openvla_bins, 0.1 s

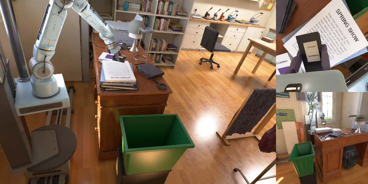R -138 -232 1212, 36 82 44, -21 53 -82, 48. Base. Camera 1466, 15 -81 -56

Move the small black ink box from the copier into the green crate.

128 128 128 128 128 128 137 128 123 127
